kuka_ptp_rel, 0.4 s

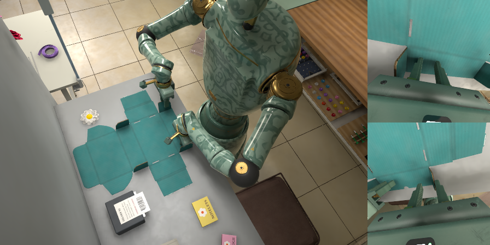R joints 58 29 -63 126 110 -133 136, 363 -78 80, 2 13 -99, -8 -99 -13, 31. L joints 89 34 -108 119 93 -79 107, 377 92 17, 0 -13 -99, -8 -99 13, 30. Torso joints 290. Base. Camera 688 478 1117, -30 -36 -88, -85 51 8

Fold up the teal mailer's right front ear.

R: PTP_REL {A1 -5.33, A2 -6.63, A3 1.27, A4 -4.30, A5 -9.30, A6 2.93, A7 -4.35}
R: GRIP(30.0)
L: PTP_REL {A1 0.00, A2 -0.07, A3 -0.06, A4 0.17, A5 -0.16, A6 -0.07, A7 0.32}
L: GRIP(30.6)
